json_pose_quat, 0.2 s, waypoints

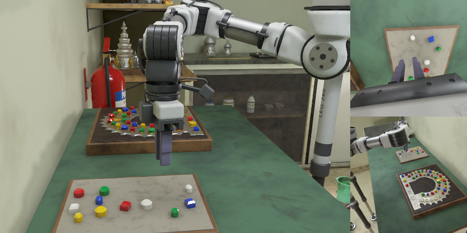R 646 99 89, 1 -1 -100, -13 99 -1, 22. Base. Camera 743 753 364, -17 -94 -28, -98 18 1
{"arm": {"position": [0.646, 0.099, 0.089], "rotation": [0.004, -0.064, 0.998, -0.004], "gripper": 0.022}, "base": [0.000, 0.000, 0.000]}

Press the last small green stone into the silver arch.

{"arm": {"position": [0.644, 0.152, 0.088], "rotation": [0.003, -0.095, 0.995, -0.001]}}
